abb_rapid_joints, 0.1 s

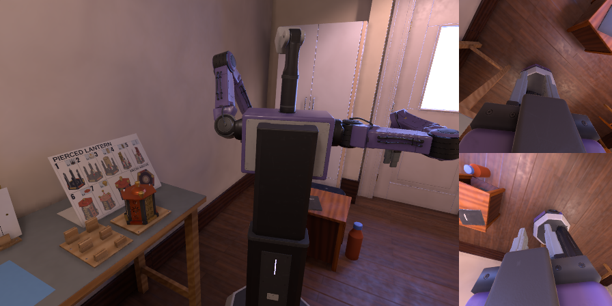R joints 85 124 98 129 58 112 -136, 269 -499 173, 0 0 -100, -96 -26 0, 36. L joints 159 10 15 135 -41 -29 73, 395 191 129, 17 3 -98, 21 -98 0, 32. Torso joints 787. Base. Camera -977 22 607, 92 19 -33, 20 -98 1
T_ROB_R: MoveAbsJ [85.3,123.8,98.5,129.2,58.4,112.2,-136.1], vmax, fine, tool0;
T_ROB_R: g_MoveTo 35.6;
T_ROB_L: MoveAbsJ [158.7,10.3,15.3,134.8,-41.4,-28.8,73.3], vmax, fine, tool0;
T_ROB_L: g_MoveTo 32.2;
Set_torso [787.2];
Set_base [0.0,0.0,0.0];

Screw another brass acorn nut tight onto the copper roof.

T_ROB_R: MoveAbsJ [85.2,123.1,98.5,128.9,58.2,112.3,-135.8], vmax, fine, tool0;
T_ROB_L: MoveAbsJ [158.4,10.5,15.2,134.5,-41.4,-28.9,73.0], vmax, fine, tool0;
Set_base [32.6,1.2,4.6];
